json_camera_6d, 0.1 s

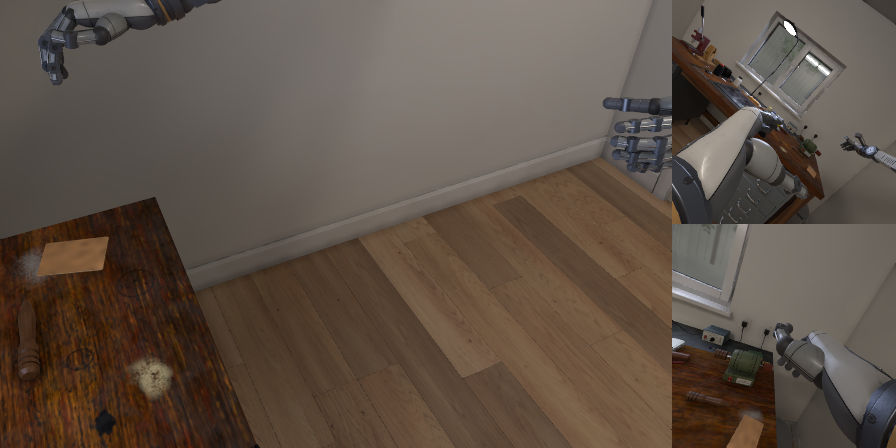R -341 -188 798, -43 88 20, -82 -29 -49, 0, tips 54 89 71, 21 67 126, 4 67 126, -13 61 121, -27 70 109. L 357 -135 773, -97 -10 24, 26 -46 85, 96, tips 15 12 123, 21 -106 124, 4 -106 125, -13 -107 122, -28 -104 102. Camera 1538, -1 -75 -66
{"right": {"position": [-0.341, -0.188, 0.798], "rotation": [0.377, 0.377, -0.846, -0.820, -0.289, -0.494], "gripper": 0.000, "thumb": [0.054, 0.089, 0.071], "index": [0.021, 0.067, 0.126], "middle": [0.004, 0.067, 0.126], "ring": [-0.013, 0.061, 0.121], "little": [-0.027, 0.070, 0.109]}, "left": {"position": [0.357, -0.135, 0.773], "rotation": [-0.025, -0.881, -0.473, 0.260, -0.462, 0.848], "gripper": 0.096, "thumb": [0.015, 0.012, 0.123], "index": [0.021, -0.106, 0.124], "middle": [0.004, -0.106, 0.125], "ring": [-0.013, -0.107, 0.122], "little": [-0.028, -0.104, 0.102]}}

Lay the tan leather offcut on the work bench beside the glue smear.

{"right": {"position": [-0.376, -0.183, 0.784], "rotation": [0.380, 0.519, -0.766, -0.774, -0.275, -0.570], "gripper": 0.000, "thumb": [0.054, 0.089, 0.071], "index": [0.021, 0.067, 0.125], "middle": [0.004, 0.067, 0.126], "ring": [-0.013, 0.061, 0.121], "little": [-0.025, 0.071, 0.108]}, "left": {"position": [0.357, -0.135, 0.773], "rotation": [-0.025, -0.881, -0.473, 0.260, -0.462, 0.848], "gripper": 0.096, "thumb": [0.015, 0.012, 0.123], "index": [0.021, -0.106, 0.124], "middle": [0.004, -0.106, 0.125], "ring": [-0.013, -0.107, 0.122], "little": [-0.028, -0.104, 0.102]}}
